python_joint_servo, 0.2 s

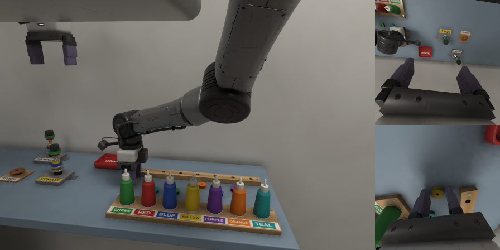R joints 47 -5 -89 57 -130 72 -26, 440 103 22, 0 0 -100, 100 8 0, 36. L joints 72 66 -74 127 -96 94 -121, 405 302 368, 0 0 -100, 0 100 0, 94. Torso joints 593. Base. Camera -161 -188 378, 94 19 -27, 20 -98 2
right.servo_j([0.812, -0.087, -1.560, 1.003, -2.276, 1.258, -0.448])
right.gripper.move(0.036)
left.servo_j([1.256, 1.158, -1.294, 2.211, -1.679, 1.635, -2.108])
left.gripper.move(0.094)
torso.move(0.593)
base.move(0.000, 0.000, 0.000)

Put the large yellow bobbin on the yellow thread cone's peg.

right.servo_j([0.803, -0.097, -1.563, 0.970, -2.276, 1.236, -0.462])
right.gripper.move(0.020)
